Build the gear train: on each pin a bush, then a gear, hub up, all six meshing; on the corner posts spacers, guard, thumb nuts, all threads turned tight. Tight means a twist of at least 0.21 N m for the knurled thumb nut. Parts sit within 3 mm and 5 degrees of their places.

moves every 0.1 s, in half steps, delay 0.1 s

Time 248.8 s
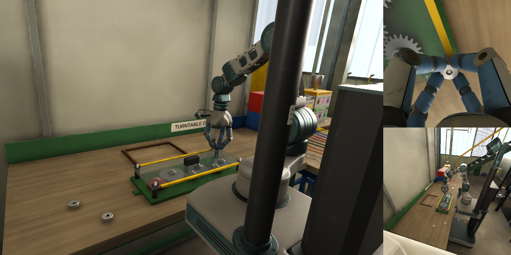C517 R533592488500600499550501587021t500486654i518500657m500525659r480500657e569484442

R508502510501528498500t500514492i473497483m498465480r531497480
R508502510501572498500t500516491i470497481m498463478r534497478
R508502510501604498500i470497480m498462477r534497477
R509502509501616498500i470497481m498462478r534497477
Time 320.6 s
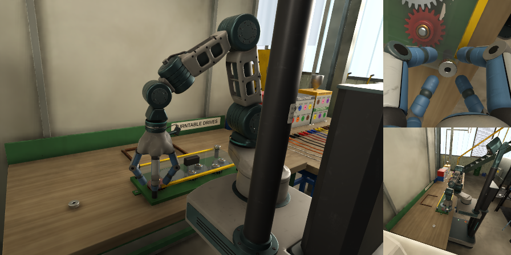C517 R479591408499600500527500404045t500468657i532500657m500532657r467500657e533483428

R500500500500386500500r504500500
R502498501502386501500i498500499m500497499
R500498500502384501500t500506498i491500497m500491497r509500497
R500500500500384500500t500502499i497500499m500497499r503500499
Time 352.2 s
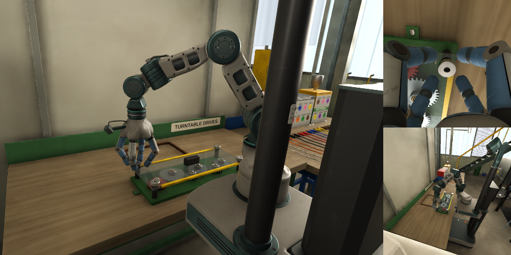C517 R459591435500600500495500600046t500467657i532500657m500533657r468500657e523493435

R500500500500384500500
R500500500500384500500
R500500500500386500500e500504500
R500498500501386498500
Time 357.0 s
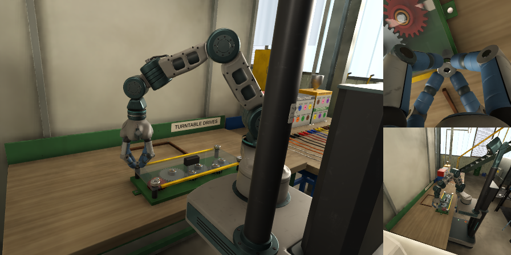C517 R459591435500600500419499559022t500479654i520500655m500520655r479500655e523492435

R500500500499616502500
R499500502499614502500
R499500502500614500500
R500500500499616502500
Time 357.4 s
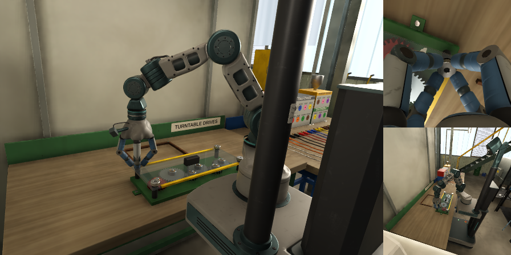C517 R459591435500600500488499599022t500479654i520500655m500520655r479500655e523493435

R500500500499616502500
R500500500499616502500e503506500
R499500502500614500500
R499500502500614500500
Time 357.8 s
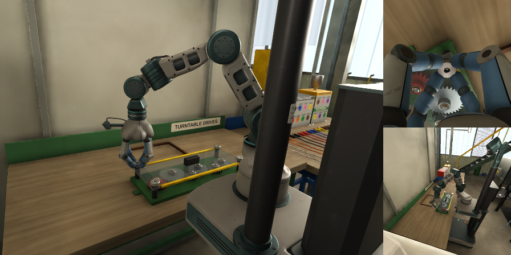C517 R459591435499600500565500576022t500479654i520500655m500520655r479500655e524493435

R499500502500590500500t500503499i492500496m500491496r509500496
R500500500499546502500t500499500i501500500m500499500r501500500
R500500500500510500500t500498500i502500500m500502500r498500500
Rt500496500i504500500m500504500r496500500
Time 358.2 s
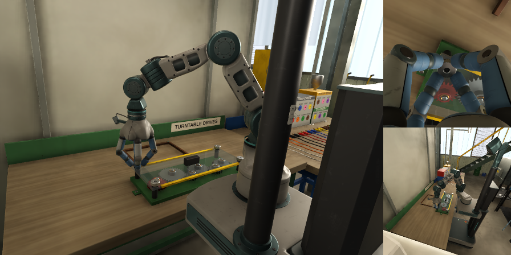C517 R459591435499600500597500525023t500479654i521500655m500521656r479500656e524494435

R499500502500472500500t500496500i504500500m500504500r496500500
R500500500500430500500
R500500500500396500500t500497501i504500501m500505500r495500500
R500500500500386500500t500496502i505500502m500506501r495500501e503504500
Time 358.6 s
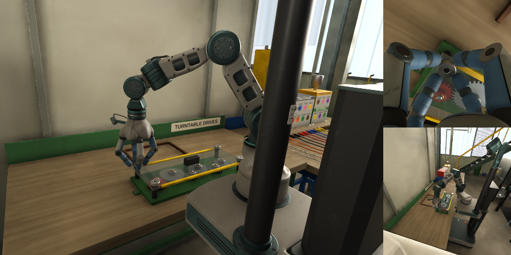C517 R459591435500600500589500546031t500474654i525500655m500525656r475500656e523493435

R500500500500384500500t500495502i505500502m500506501r495500501
R503498500502384501500i505500501r496500501
R498500499502384501500t500497501m500503501
R500500500501386498500t500498501
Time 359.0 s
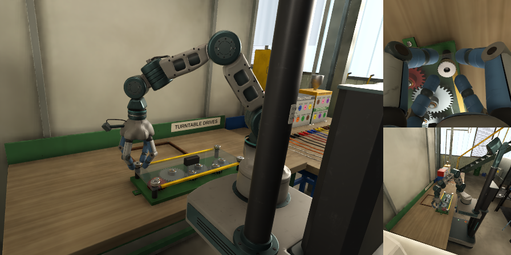C517 R459591435499600500526500596042t500470656i530500657m500530657r470500657e524493435

R500500500501386498500
R500500500500386500500
R500500500500384500500
R500500500501384498500e501504498
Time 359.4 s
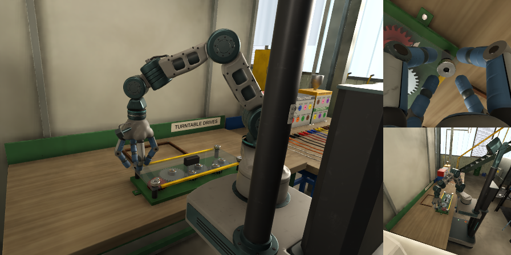C517 R459591435499600500447500585045t500468657i532500657m500532657r468500657e523492435

R500500500501386498500
R500500500500386500500
R500500500500384500500
R500500500502384501500
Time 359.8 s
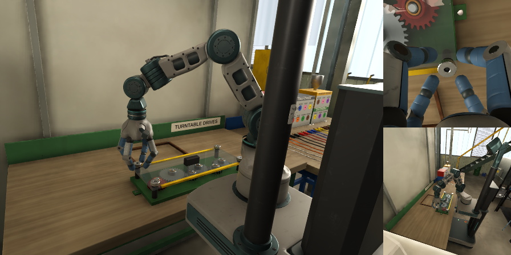C517 R459591435500600500402500519045t500468657i532500657m500532657r468500657e523493435

R500498500502386501500
R500500500501386498500
R500500500501386498500
R500500500501384498500e501504498
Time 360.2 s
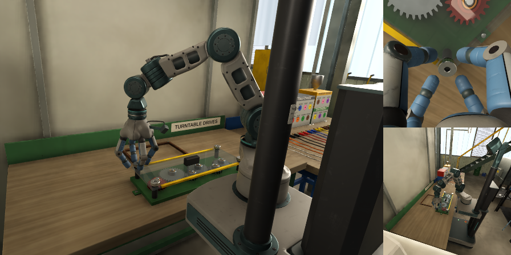C517 R459591435499600500419499441045t500468657i532500657m500532657r468500657e523492435

R500500500502384501500
R502500501502386501500
R498500499500386500500t500505500i496500500m500495500r504500500
R500500500501386498500
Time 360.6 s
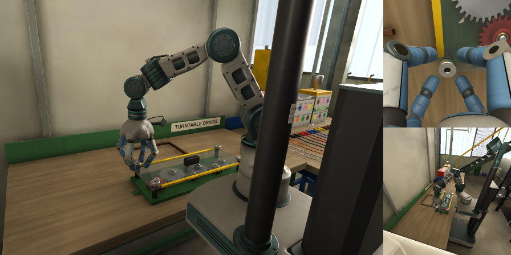C517 R459591435499600500488500401045t500468657i532500657m500532657r468500657e523492435

R500500500501384498500
R500500500502384501500i499500500r501500500
R500500500500384500500t500506498i492500497m500491497r508500497
R502498501500386500500t500502499i498500499m500497499r503500499e504502501
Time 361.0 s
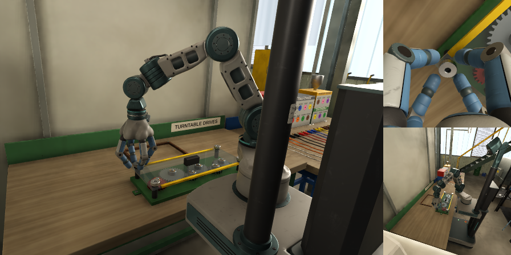C517 R459591435500600500565500424036t500473657i528500657m500527657r472500657e522491435

R500498500500410500500t500506498i491500497m500491497r509500497
R500500500502454501500t500497501i502500502m500504501r497500502
hold
Rm500506502
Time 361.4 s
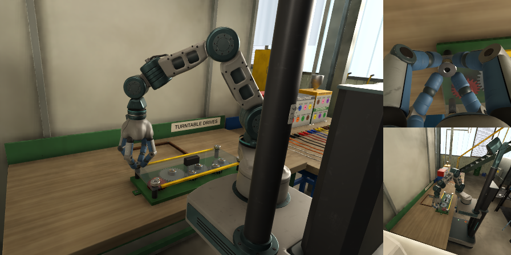C517 R459591435499600500597501475026t500477656i523500655m500522656r477500655e522491435

Rm500503501
Rt500504500i496500500m500497500r504500500
R503500500498502499500m500496500
Ri495500500m500496500r505500500
